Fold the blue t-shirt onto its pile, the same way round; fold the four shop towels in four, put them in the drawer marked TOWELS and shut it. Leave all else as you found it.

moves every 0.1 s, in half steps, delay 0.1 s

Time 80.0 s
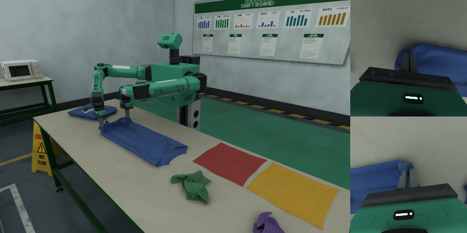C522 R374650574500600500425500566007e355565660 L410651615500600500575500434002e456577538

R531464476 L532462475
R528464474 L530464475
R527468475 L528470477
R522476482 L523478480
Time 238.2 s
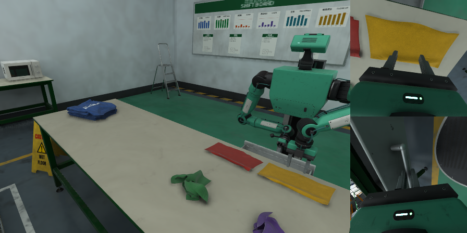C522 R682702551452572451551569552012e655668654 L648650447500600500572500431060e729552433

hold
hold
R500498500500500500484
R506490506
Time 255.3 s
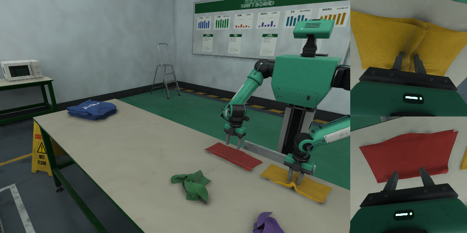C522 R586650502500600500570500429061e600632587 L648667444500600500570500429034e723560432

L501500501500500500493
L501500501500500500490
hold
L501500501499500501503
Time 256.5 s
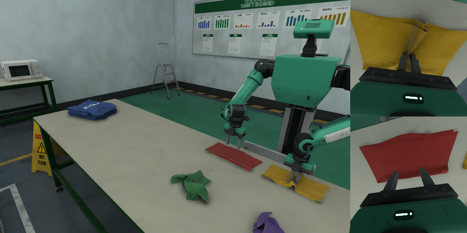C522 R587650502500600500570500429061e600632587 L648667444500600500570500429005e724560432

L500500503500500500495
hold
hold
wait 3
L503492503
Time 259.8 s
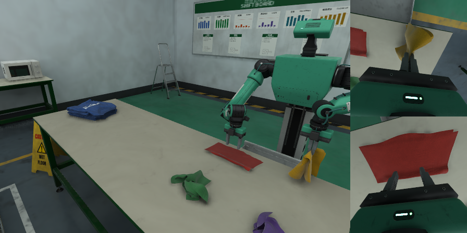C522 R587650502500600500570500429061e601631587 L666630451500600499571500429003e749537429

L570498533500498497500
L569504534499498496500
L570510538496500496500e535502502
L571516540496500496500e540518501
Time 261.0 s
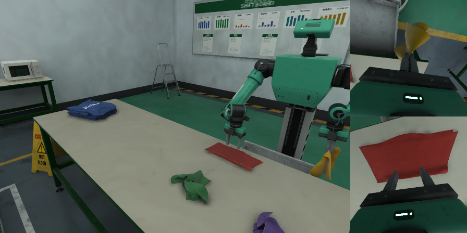C522 R587650502500600500570500429061e601631587 L702644470507599493572490431003e769552429

Re501500499 L513564510496500496500e480550497
L511570509494500494500e480562497
L510570504493500496500e476554498
L507564504494500497500e473538498
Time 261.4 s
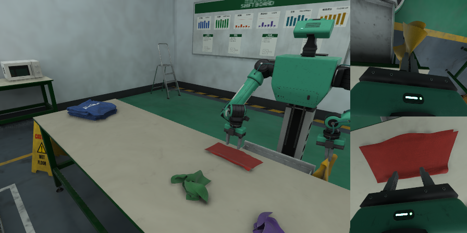C522 R587650502500600500570500428061e601631587 L704657471511599490571485432003e764563429

L504552504e473528501
L500538503499500499500
L501518501499500499500
hold
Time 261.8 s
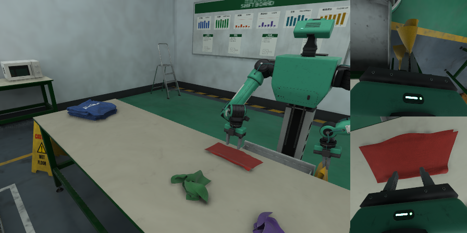C522 R587650502500600500570500429061e601631587 L705668471512599488571483432003e760568429

L500498503
L500498503
hold
hold
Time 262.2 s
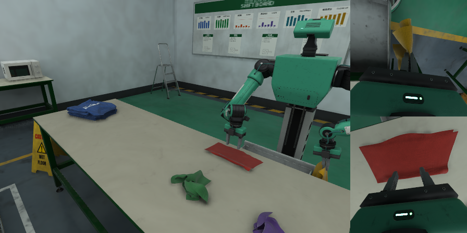C522 R587650502500600500570500429061e601631587 L705668471512598488571483432003e760568429

hold
hold
hold
hold
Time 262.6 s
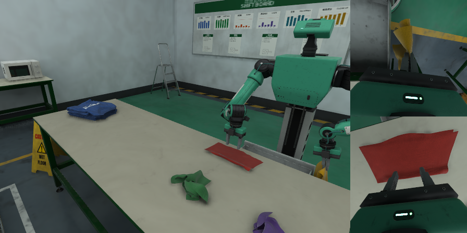C522 R587650502500600500570500429061e601631587 L705668471512598488571483432003e760568429

hold
hold
hold
hold
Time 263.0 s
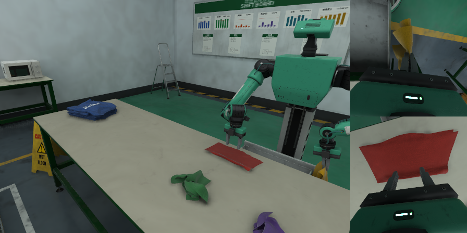C522 R587650502500600500570500429061e601631587 L705668471512598488571483432003e760568429

hold
hold
hold
hold
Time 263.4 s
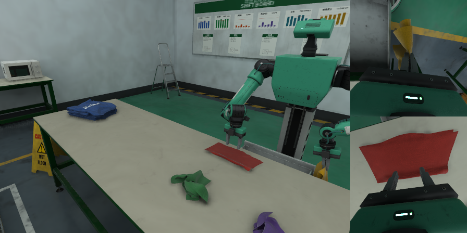C522 R587650502500600500570500429061e601631587 L705668471512598488571483432003e760568429

hold
hold
L496504507499500499500
L490512513497500497500
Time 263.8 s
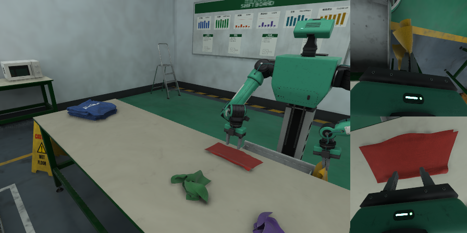C522 R587650502500600500570500429061e601631587 L705668471513598488571483432003e759568429

L483518517494500494500
L478522521492500494500
L477524525492500494500
L475524526494500494500
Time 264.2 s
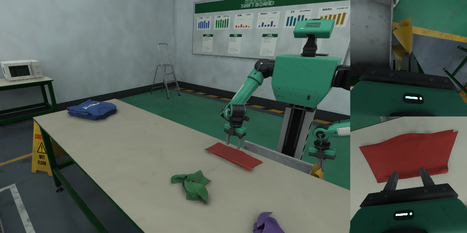C522 R586650502500600500570500429061e601631587 L700673475517597483570476433003e748574429

L475522526494500494500
L477520525493500493500
L475520526490500490500e425524517
L475520526490500490500
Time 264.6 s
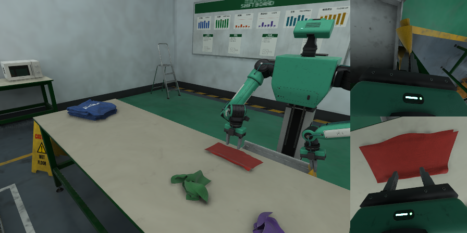C522 R587650502500600500570500429061e601631587 L695678479522595479569470434003e734580432

L475518526490500490500
L475518526490500490500
R501498501 L475520526489500491500
L478522526489500491500
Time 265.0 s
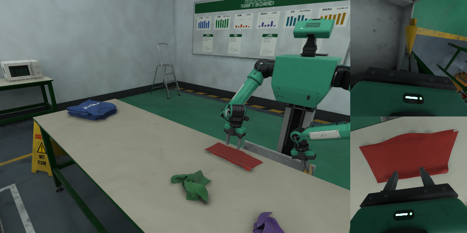C522 R586650502500600500570500429061e601631587 L690682485529592472566460437003e720586438

L477520525492500491500
L475522526493500493500
L477522525493500493500e450524534
L480522525493500493500
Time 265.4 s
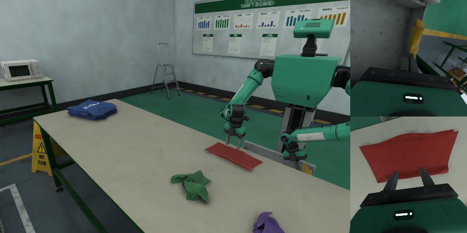C522 R586650502500600500570500429061e601631587 L684688490535587466563451440003e709592445

L478524524493500493500
L478526524494500494500
L478528524494500494500
L478528521494500497500
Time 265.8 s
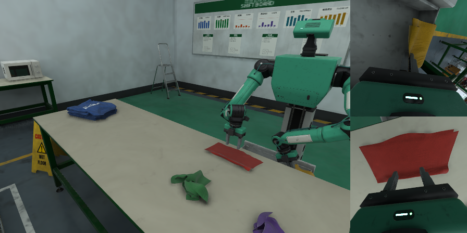C522 R586650502500600500570500429061e601631587 L679694495540584462561445442003e701598452

L480528522494500497500
L480528522494500494500
L478526524494502494500
L478524524496502496500
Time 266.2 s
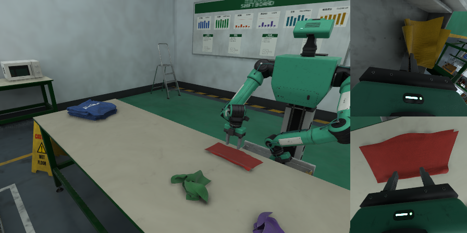C522 R586650502500600500570500429061e601631587 L675700499543581459559441444003e695604461

L477524525496500496500e469520543
L477524525496500496500
L475520526494500497500
L475514526494500497500
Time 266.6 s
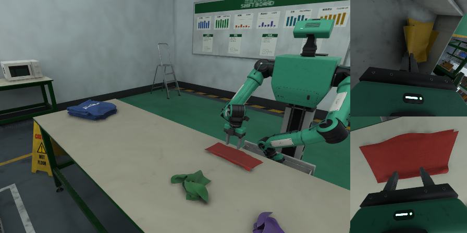C522 R586650502500600500570500429061e601631587 L669706505546577456556437447003e689609470

L474510528
L475506526
L483502519
L488500514
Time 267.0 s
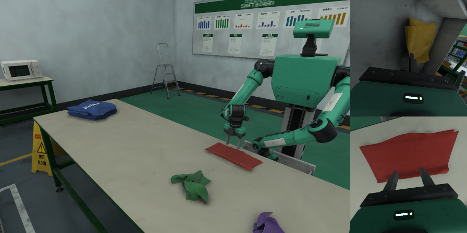C522 R586650502500600500570500429061e601631587 L664707509546576455556435447003e686612477

L496500507
hold
hold
hold
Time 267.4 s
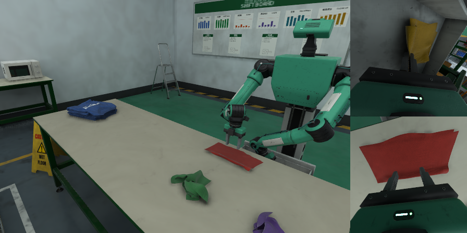C522 R586650502500600500570500429061e601631587 L663707511546577455556436447003e685612478

hold
hold
L501500499
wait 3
L501496501500500500510
L501494501500500500509
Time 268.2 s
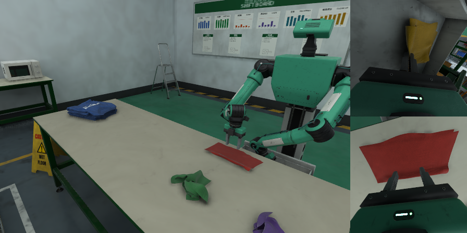C522 R586650502500600500570500429061e601631587 L663708510546576455555436447012e685612478

L500494500
L501494499500500500506
L503494500
L500492503
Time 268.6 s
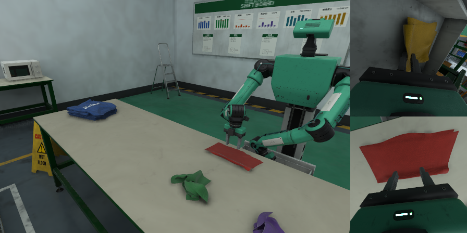C522 R586650502500600500570500429061e601631587 L663707510546576455555436447018e685611477

L491490511501500501500e489492505
L483484519503500503507
L480474522506500506500
L481464521508500509505
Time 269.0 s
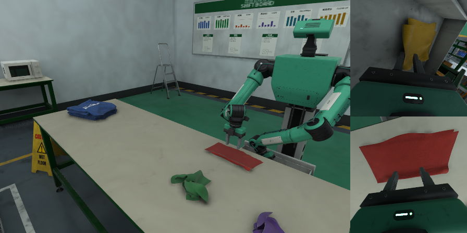C522 R586650502500600500570500429061e601631587 L660704513545578456556437446025e683609478

L484452515512500513500
L491446508517500517504
L496442504518500519500e520462445
L498442504517500517500e520462448
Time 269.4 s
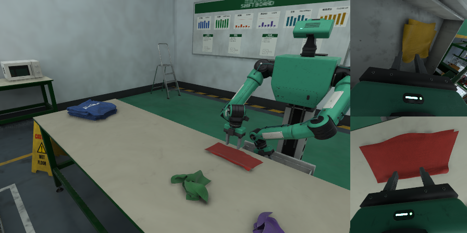C522 R586650502500600500570500429061e601631587 L656692516535587466563451440034e685603469

L503444500512500513500e519464454
L507446493510500510503
L512446486508500509500
L515448481508500509500
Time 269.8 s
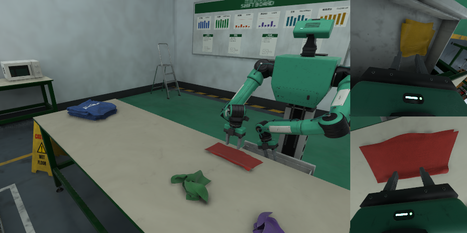C522 R586650502500600500570500429061e601631587 L657681515527593473567462436037e690596459

L519448476510498507500
L522448471510498507504
L523450467508500509500e546460450
L526452464508500509500
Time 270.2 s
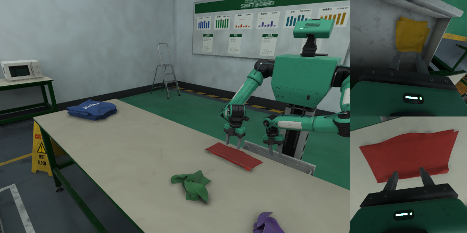C522 R586650502500600500570500429061e601631587 L661671510521595479569470434041e699588449

L528454462508500509500
L528456462508500509503
L525458462508500509500
L525462462507500507500
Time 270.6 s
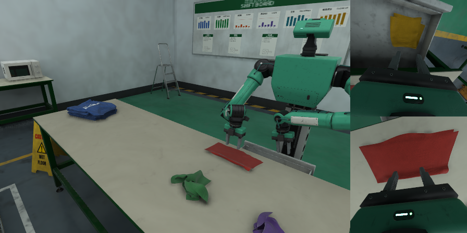C522 R586650502500600500570500429061e601631587 L667660501514598486571480432044e713581439

L523466461507500507500
L521468461507500507500
L519470459504500507500e557466476
L518472458501500507500
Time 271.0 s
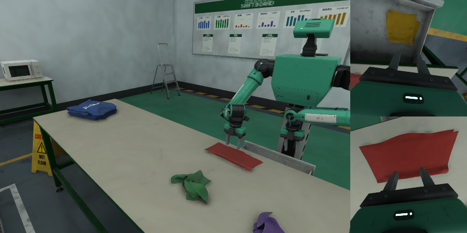C522 R586650502500600500570500429061e601631587 L671653493508599491572488432044e726575433

L515474455500500506500
L515474452501500504500
L512476449501500504500
L511476445500500506500
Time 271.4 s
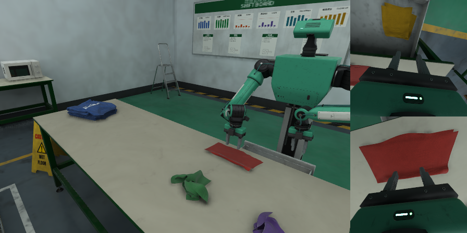C522 R586650502500600500570500429061e601631587 L674649484505600491572491431044e739569429

L510478444501500507500
L510480444501500507500
L510484446501500504500
L508488451501500504500
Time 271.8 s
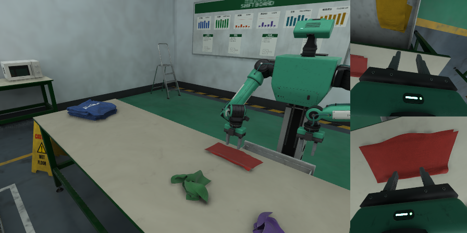C522 R586650502500600500570500429061e601631587 L676645471500600492572495431044e752565428

L505490459
L505492473500500503500e520488500
L502494487
hold
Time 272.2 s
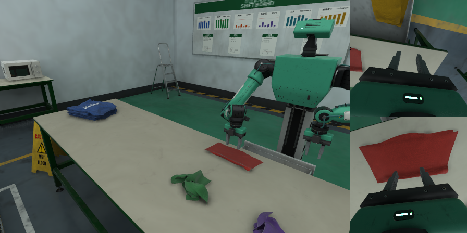C522 R587650502500600500570500429061e601631587 L677643463497600493572497431044e758563428

hold
hold
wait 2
L500500506
hold
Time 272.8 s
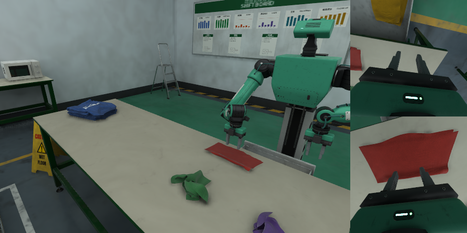C522 R587650502500600500570500429061e601631587 L677643464498600493572497431044e758563428

hold
L500498503
hold
Re493494501
Re467476512
Re442456520
